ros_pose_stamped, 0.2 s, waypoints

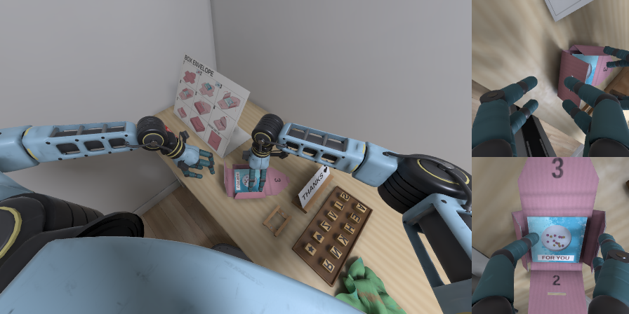R 423 53 67, 0 8 -100, -94 -35 -3, 77, tips 19 -23 135, 19 71 129, -19 70 129, -19 -58 134. L 359 216 98, 19 -42 -89, 37 -81 46, 34, tips 19 26 131, 19 -25 131, -19 -25 131, -19 26 131. Base. Camera 122 24 586, 54 18 -82, 31 -95 0
right_pose: {position: {x: 0.4231, y: 0.0534, z: 0.0674}, orientation: {x: -0.821, y: 0.570, z: 0.021, w: 0.034}}
right_gripper: {position: 0.0773}
right_thumb: {thumb_x: 0.0185, thumb_y: -0.0227, thumb_z: 0.1350}
right_index: {index_x: 0.0186, index_y: 0.0709, index_z: 0.1292}
right_middle: {middle_x: -0.0186, middle_y: 0.0698, middle_z: 0.1292}
right_ring: {ring_x: -0.0186, ring_y: -0.0582, ring_z: 0.1337}
left_pose: {position: {x: 0.3589, y: 0.2160, z: 0.0983}, orientation: {x: 0.950, y: 0.205, z: 0.051, w: 0.230}}
left_gripper: {position: 0.0343}
left_thumb: {thumb_x: 0.0185, thumb_y: 0.0256, thumb_z: 0.1312}
left_index: {index_x: 0.0186, index_y: -0.0250, index_z: 0.1313}
left_middle: {middle_x: -0.0186, middle_y: -0.0254, middle_z: 0.1309}
left_ring: {ring_x: -0.0186, ring_y: 0.0255, ring_z: 0.1314}
base: {forward: 0.0000, left: 0.0000, turn_left: 0.000}

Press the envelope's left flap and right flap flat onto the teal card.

right_pose: {position: {x: 0.4256, y: 0.0595, z: 0.0668}, orientation: {x: -0.822, y: 0.570, z: -0.003, w: 0.021}}
right_gripper: {position: 0.0684}
right_thumb: {thumb_x: 0.0185, thumb_y: -0.0127, thumb_z: 0.1330}
right_index: {index_x: 0.0186, index_y: 0.0716, index_z: 0.1286}
right_middle: {middle_x: -0.0186, middle_y: 0.0677, middle_z: 0.1298}
right_ring: {ring_x: -0.0186, ring_y: -0.0522, ring_z: 0.1357}
left_pose: {position: {x: 0.3589, y: 0.2159, z: 0.0983}, orientation: {x: 0.950, y: 0.205, z: 0.051, w: 0.230}}
left_gripper: {position: 0.0345}
left_thumb: {thumb_x: 0.0185, thumb_y: 0.0258, thumb_z: 0.1312}
left_index: {index_x: 0.0186, index_y: -0.0249, index_z: 0.1314}
left_middle: {middle_x: -0.0186, middle_y: -0.0261, middle_z: 0.1315}
left_ring: {ring_x: -0.0186, ring_y: 0.0258, ring_z: 0.1312}
base: {forward: 0.0000, left: -0.0001, turn_left: 0.000}
